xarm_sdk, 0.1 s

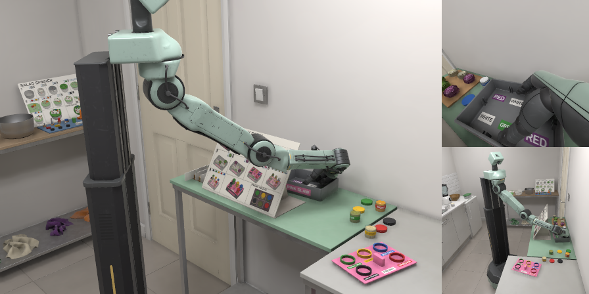R 611 406 38, -60 31 -74, 55 83 -9, 70, tips 22 -4 148, 21 116 151, 8 52 90, -13 49 79. Base. Camera 312 -1555 891, -3 94 -33, 100 2 -4
arm.set_servo_cartesian([610.5, 405.9, 38.4, -173.0, -41.9, 142.0])
arm.set_gripper_position(513)
arm.move_thumb(22.2, -4.4, 148.4)
arm.move_index(20.6, 116.4, 151.1)
arm.move_middle(8.2, 52.0, 89.8)
arm.move_ring(-13.4, 48.9, 79.3)
base.move(0.0, 0.0, 0.0)

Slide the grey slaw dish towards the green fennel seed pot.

arm.set_servo_cartesian([608.9, 404.8, 34.8, -173.1, -41.8, 142.1])
arm.set_gripper_position(727)
arm.move_thumb(18.5, -23.8, 142.0)
arm.move_index(19.1, 136.4, 143.6)
arm.move_middle(8.3, 52.0, 89.9)
arm.move_ring(-13.5, 48.8, 79.4)
